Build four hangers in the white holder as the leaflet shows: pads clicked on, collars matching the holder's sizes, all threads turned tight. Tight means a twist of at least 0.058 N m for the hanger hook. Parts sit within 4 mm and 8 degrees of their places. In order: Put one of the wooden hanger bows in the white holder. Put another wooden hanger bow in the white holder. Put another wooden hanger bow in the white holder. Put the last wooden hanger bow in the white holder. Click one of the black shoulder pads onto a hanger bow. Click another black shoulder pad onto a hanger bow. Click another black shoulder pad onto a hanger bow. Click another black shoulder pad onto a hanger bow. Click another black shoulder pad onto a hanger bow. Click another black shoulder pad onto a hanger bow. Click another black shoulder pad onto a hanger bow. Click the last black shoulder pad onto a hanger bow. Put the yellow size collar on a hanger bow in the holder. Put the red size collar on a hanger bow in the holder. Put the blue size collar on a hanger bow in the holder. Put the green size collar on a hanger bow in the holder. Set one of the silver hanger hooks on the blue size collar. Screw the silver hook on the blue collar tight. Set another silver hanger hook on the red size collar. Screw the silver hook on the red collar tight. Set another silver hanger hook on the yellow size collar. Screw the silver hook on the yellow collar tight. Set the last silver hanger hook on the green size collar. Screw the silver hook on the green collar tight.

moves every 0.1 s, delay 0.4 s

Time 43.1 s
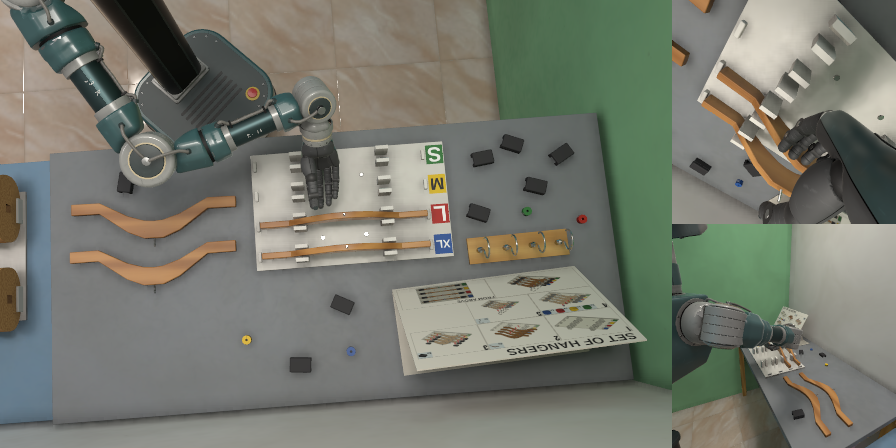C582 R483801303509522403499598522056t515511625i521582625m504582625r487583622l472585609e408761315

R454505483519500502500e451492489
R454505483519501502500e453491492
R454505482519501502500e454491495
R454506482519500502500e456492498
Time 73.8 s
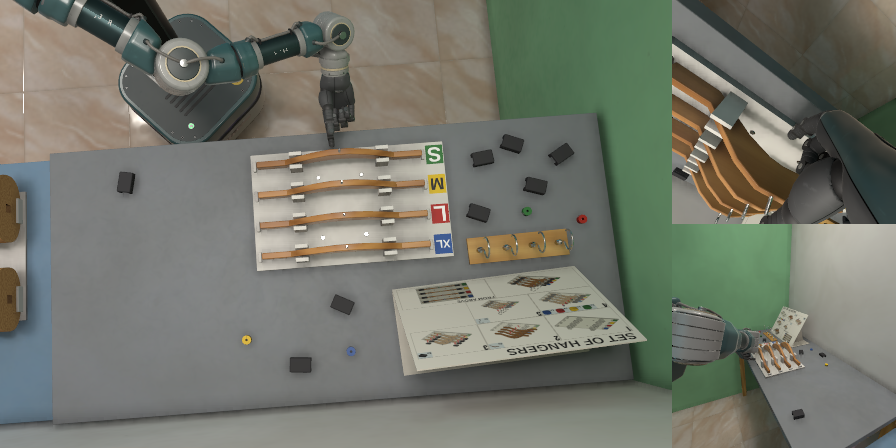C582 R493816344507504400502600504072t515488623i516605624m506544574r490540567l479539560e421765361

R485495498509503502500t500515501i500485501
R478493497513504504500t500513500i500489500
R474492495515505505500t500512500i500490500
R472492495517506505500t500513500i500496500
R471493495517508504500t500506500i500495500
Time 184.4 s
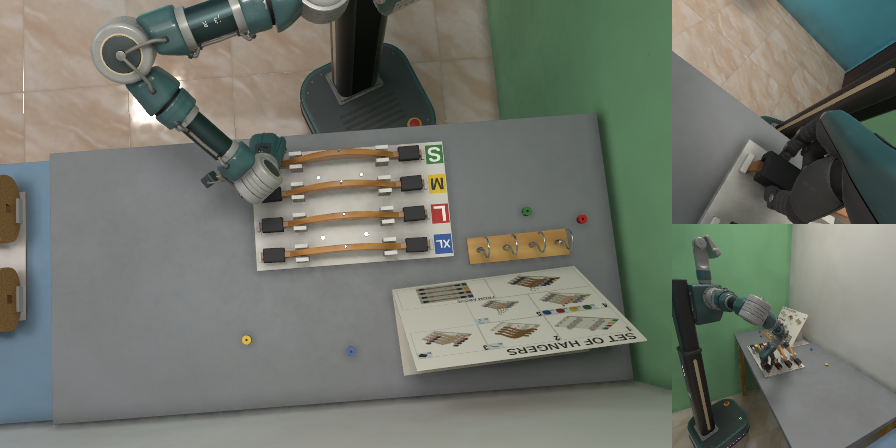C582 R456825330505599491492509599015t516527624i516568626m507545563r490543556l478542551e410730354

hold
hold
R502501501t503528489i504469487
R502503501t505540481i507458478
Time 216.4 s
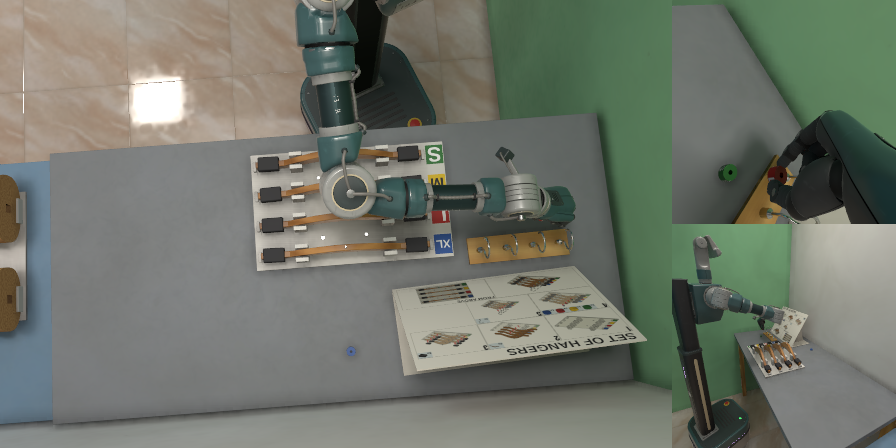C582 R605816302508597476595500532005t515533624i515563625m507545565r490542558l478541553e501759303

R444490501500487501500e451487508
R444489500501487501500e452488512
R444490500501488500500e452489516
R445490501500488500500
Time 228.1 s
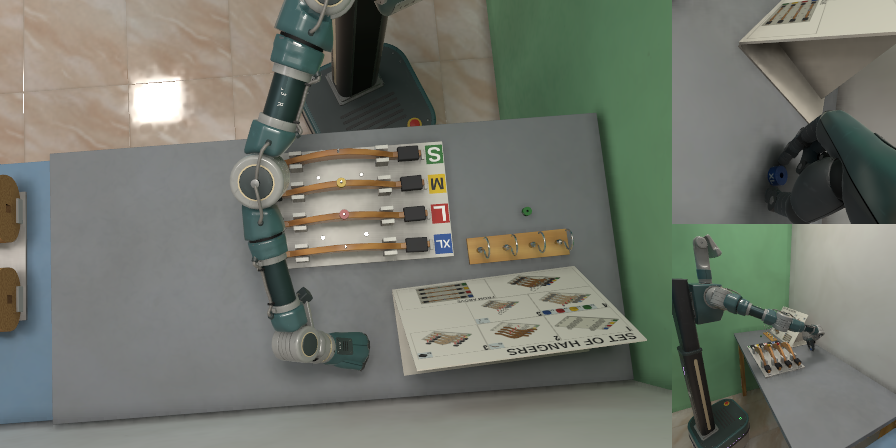C582 R505835226502597475600500508012t515528624i515566626m506544574r491540566l479539559e463758307

Rt500503500i500498500m500500497r500500497
Rt500503499m500500497r500500497l500500498
R501498502m500500497l500501498
R500495502t500505499i500496499m500500497r500501498
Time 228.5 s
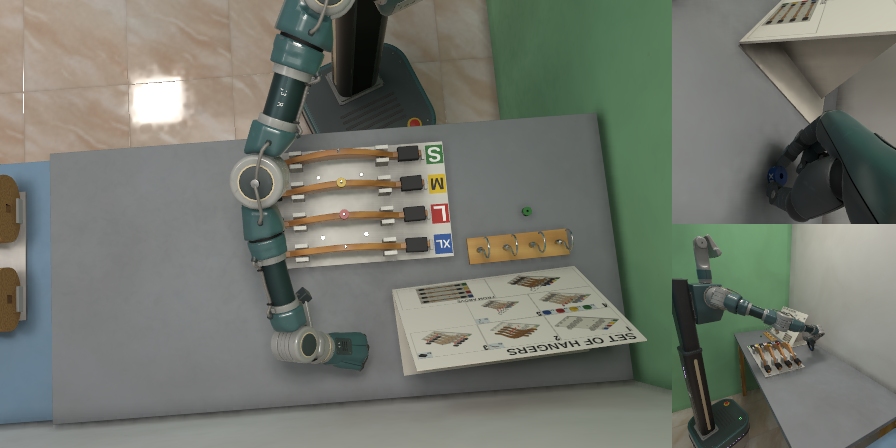C582 R504835226502597475600500508006t515531624i516561625m506544572r490540564l479539558e463758307

R500489503
R500480509500497500500
R499473517500494500500e477485505
R498471528500489500500e470482509
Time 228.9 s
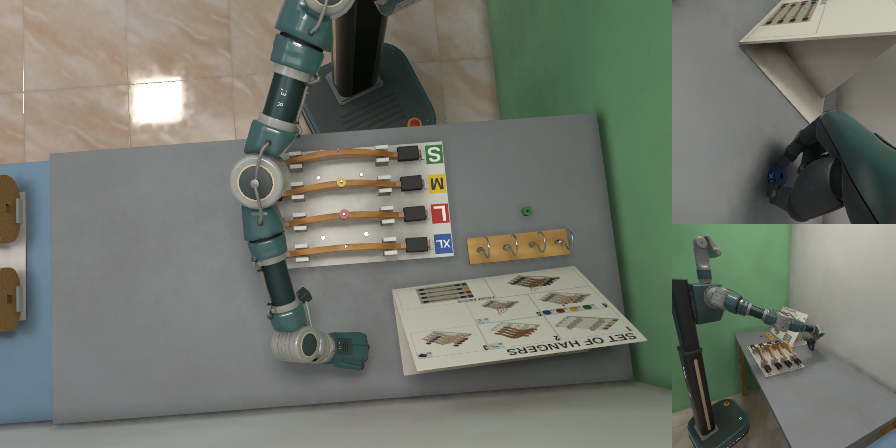C582 R505835226502597475600500508007t515531624i515562625m506544569r490540561l479539555e463758307

R498471538500485500500t501505499i501495499
R498473544500483500500t501506498i501493498m500500499r499501499l500501499
R498474546500482500500t501507498i501492498m500500498r499501498
R498475547500481500500t501508498i501491498m500500497l500501498
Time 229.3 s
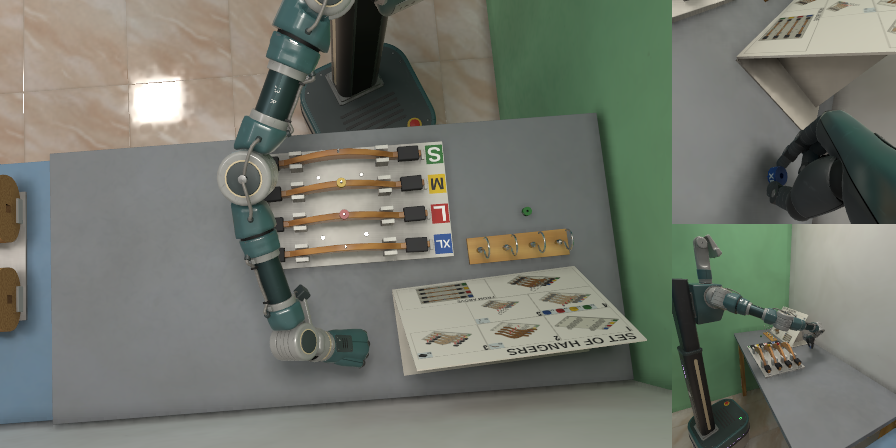C582 R505828229503597475599500513007t515532624i515562625m506544567r490541560l479540554e456754308

R498475547501481500500t501509497i502490497r500501498l500501498
R498475547501481500500t501510497i502490497m500501498r500501498
R498475547501481500500
R498476547501481500500l500500499e484485513
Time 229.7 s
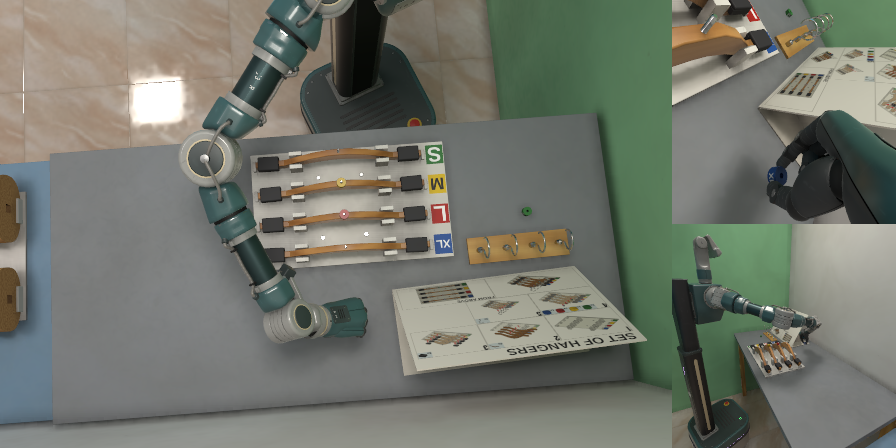C582 R503817246508597476594500535006t515532624i515562625m506544566r490542559l479541554e441747315

R498477545501481500500m500500499
R499484537501484499500
R499492528500488499500
R500500517500493500500
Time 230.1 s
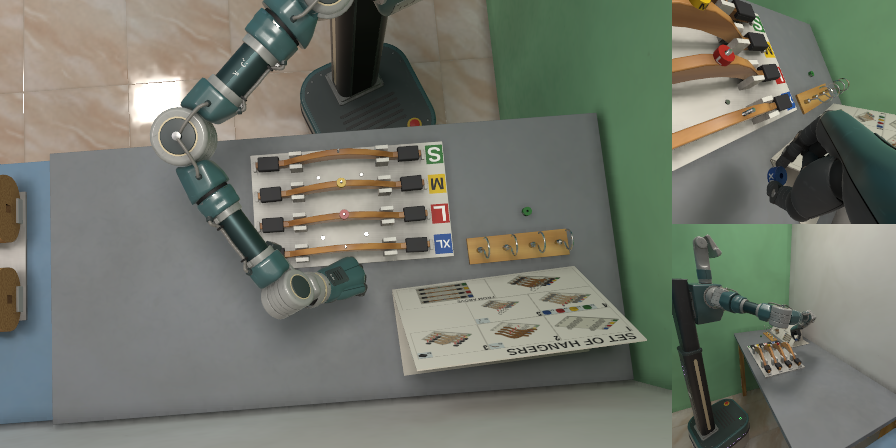C582 R502806265514597479581501558006t515532624i516561625m507545564r490543557l478542552e431742322

R501503508t500507498i500494498
R501503503501499500500t501504499i500497499m500500501l501500501
Rm500499502r500500501
Rm500499503r500499502l501499502
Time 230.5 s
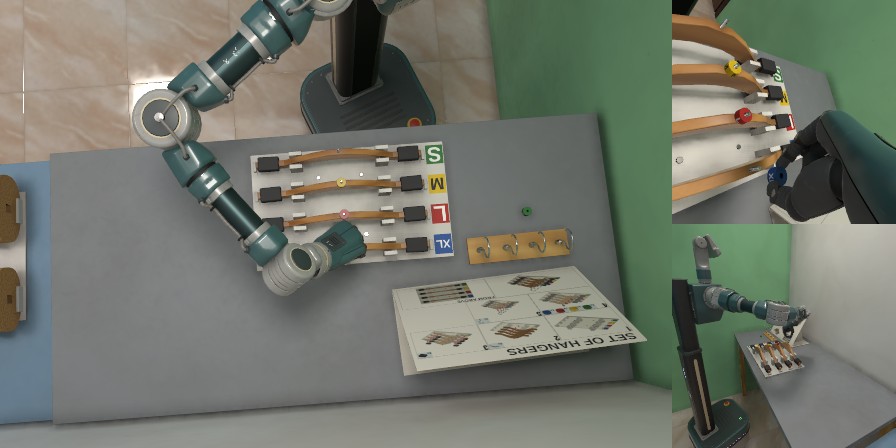C582 R501800280519597483566500575006t515532624i516561625m507545563r490543556l478542551e426737327

Rt500504499i501495499r500499502
hold
hold
R500500501
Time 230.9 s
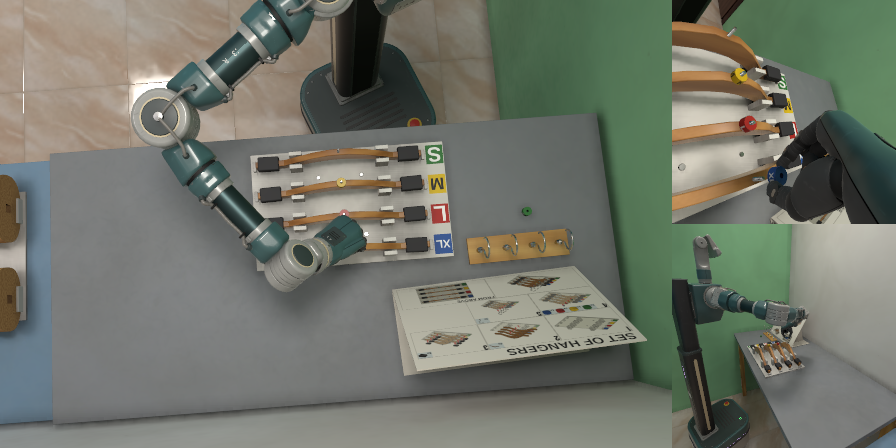C582 R501801282520597485564499577007t516532624i515562625m507545563r490543557l478542552e426737327

R500500500
hold
hold
hold
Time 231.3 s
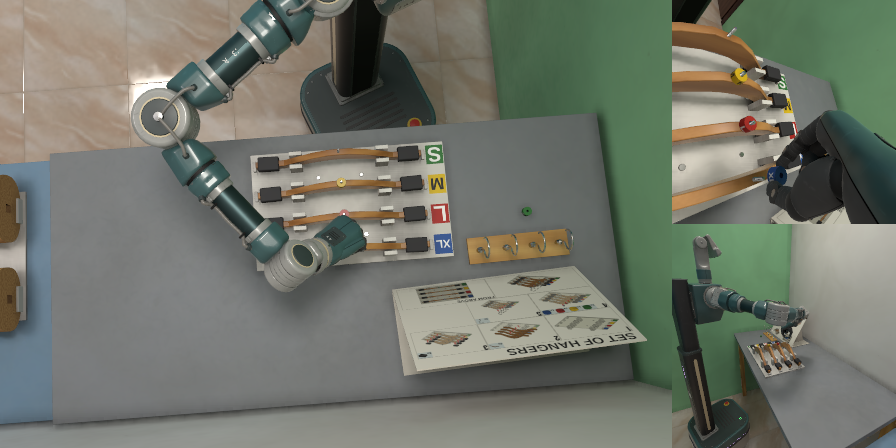C582 R501801282520597485564499577006t516532624i516562626m507544565r490542559l479541553e426737327

R501500502
R500502502
R500504502499500499500
R500505501499500498500
R501505501
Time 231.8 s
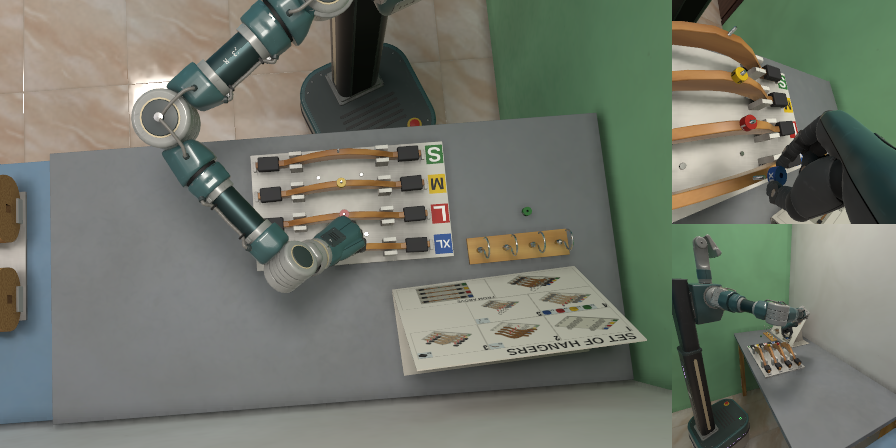C582 R501801282520597485564499577006t516532624i516562626m507544566r490542559l479541553e426737327

R501506501
R501506501
R500505502
R500504502
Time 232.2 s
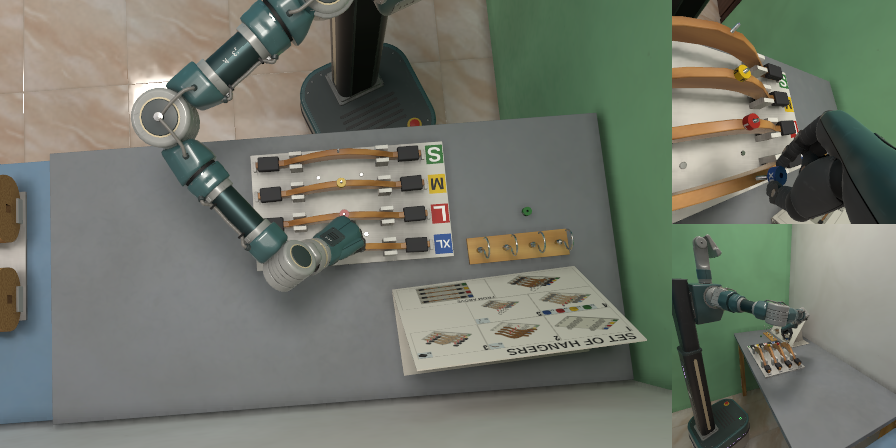C582 R501803282521596484564499577006t516532624i516562626m507544566r490542559l479541553e426738328

hold
R501501501
hold
hold
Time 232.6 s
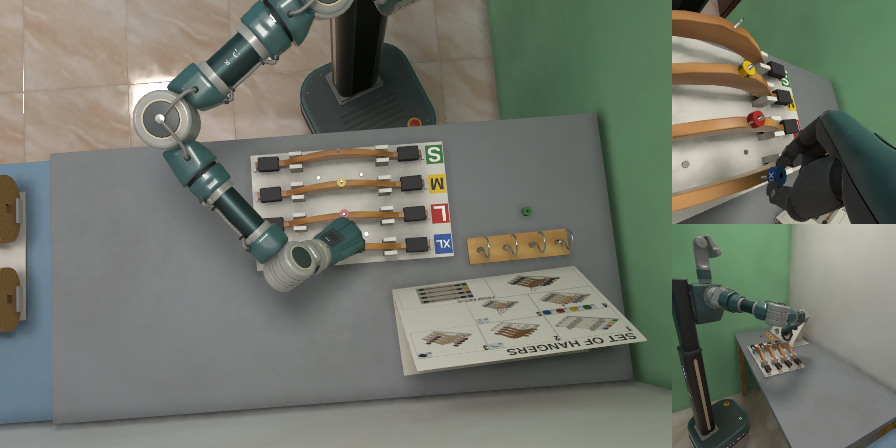C582 R501805282521596484564499577006t516532624i516562626m507544566r490542559l479541553e426738327

hold
R501501501
R501503501
R500506502
R500507502
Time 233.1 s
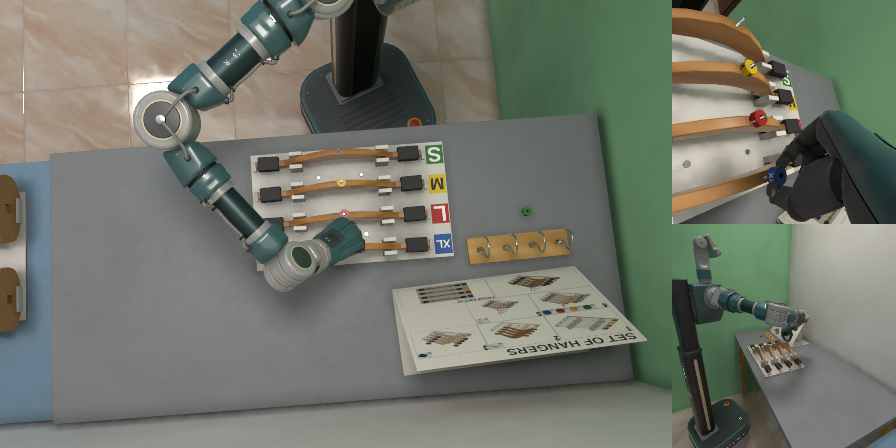C582 R501806282521596484564499577006t516532624i516562626m507544566r490542559l479541553e426739327

R500507502
R501505501
hold
hold
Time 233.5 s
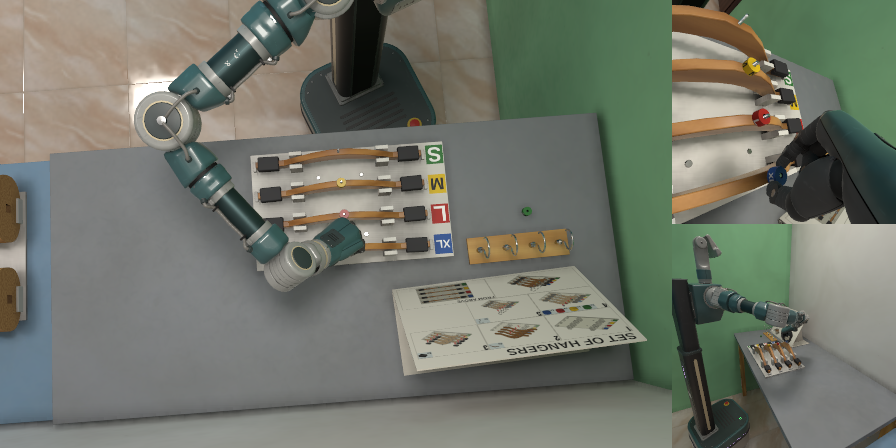C582 R501808282521596484564499577006t516532624i516562626m507544566r490542559l479541553e426739327

Ri500495498m500500501r500500501l500500501
hold
Rt500503499i500496499
Rt500501500i500499500r500500499l500500499
Rt500499500i500501500m500500499r500500499
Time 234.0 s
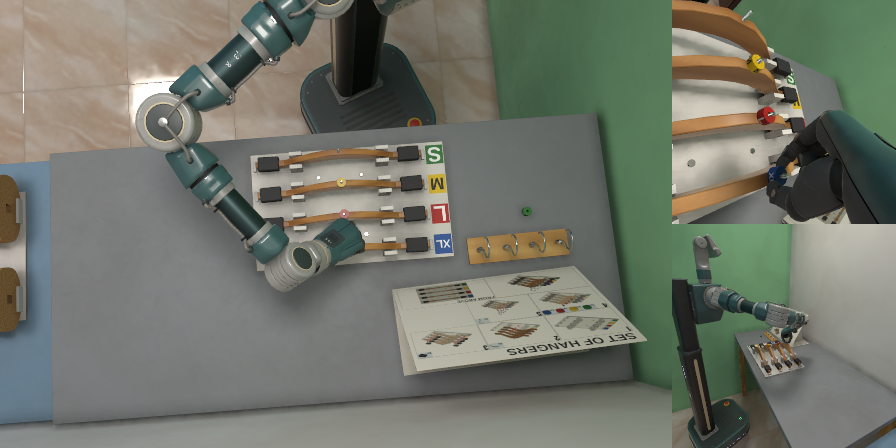C582 R501809282521596484564499577006t515532624i516562626m507544566r490542559l479541553e427740327

Rt500499500i500501500
Rt500498500i500502500
Rt500497500i500503500
Rt500496500i500504500
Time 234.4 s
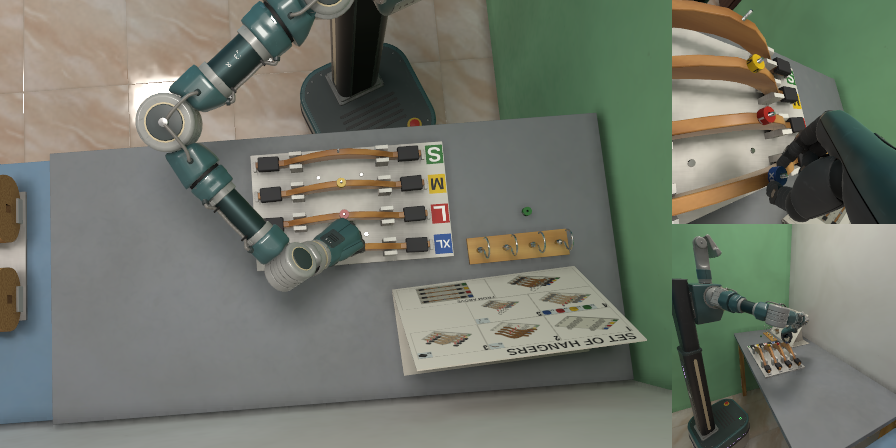C582 R501809282521596484564499577007t515532624i515562625m507544566r490542559l478541554e427740327

Rm500499503r500500502l500500502
Ri500502500m500500505r500500503
Rm500500506r500500504l501498503
Rm500500505r500500503l501498503
Rl501499504
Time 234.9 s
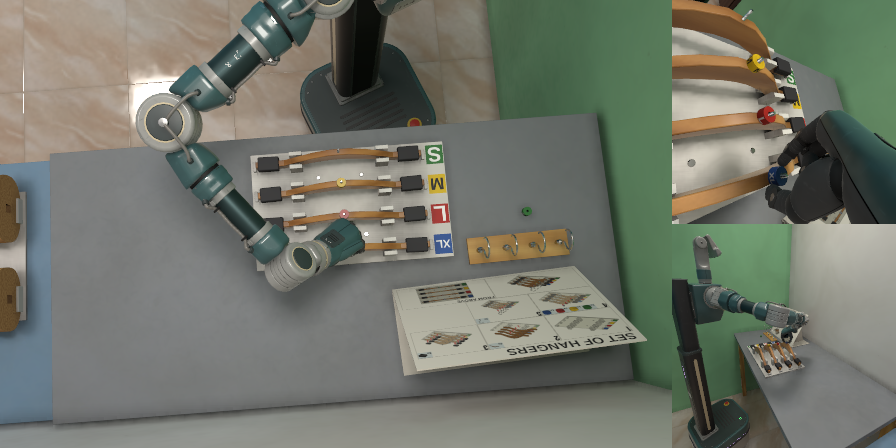C582 R501810282521596484564499577013t515527624i515566625m507544565r490542559l478541553e427740327

Rm499500502r500500502
R500497501m499501502r500500502
R500493501l500500501
R500487502r500499501
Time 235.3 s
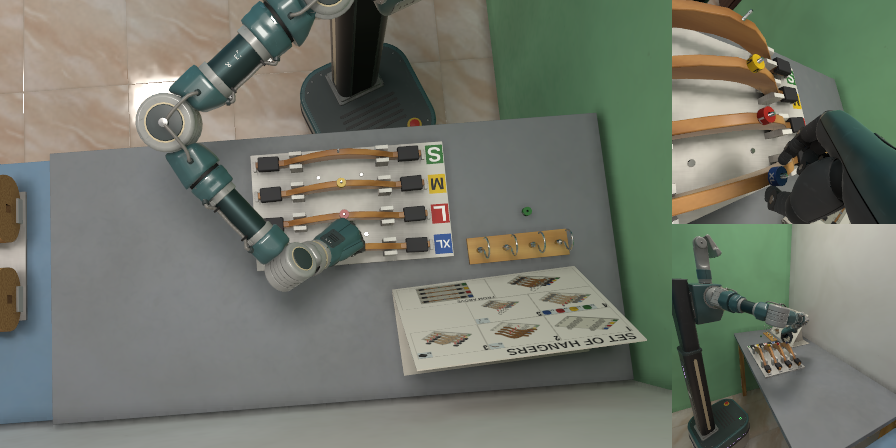C582 R501810282521596484564499577014t515526624i515568625m507543572r490541563l479539557e427740327

R501482502r500499501
R501479502
R500479502
R500483501
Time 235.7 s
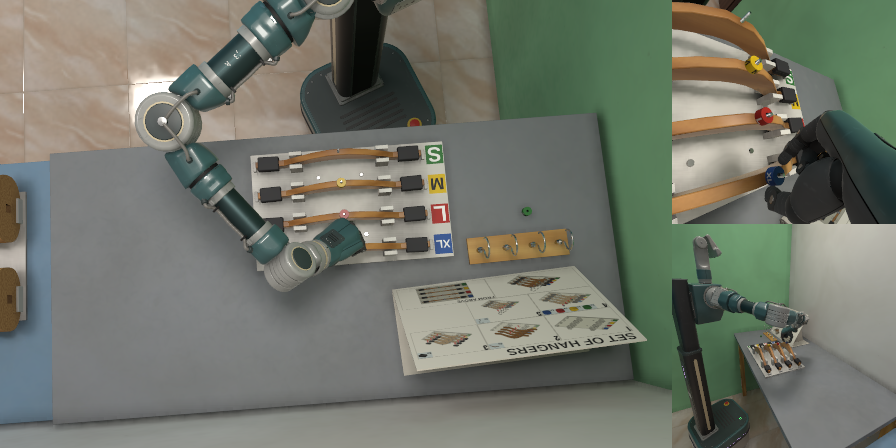C582 R501808282521596484564499577015t515526624i516568625m506544574r490541565l479539559e426739327

R500488501
R501494501
hold
hold
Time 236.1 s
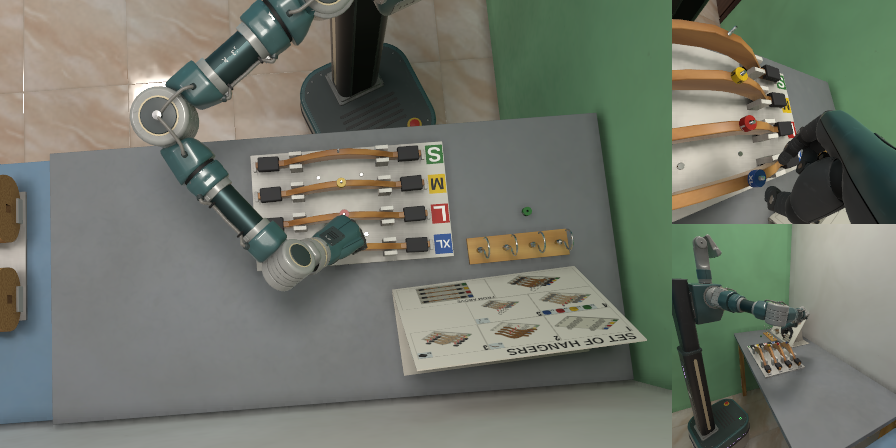C582 R501800282521596484564499577015t515526624i516568625m506544574r490541566l478539559e425738328

hold
B497506494
B492517484
B486530472
B482542462
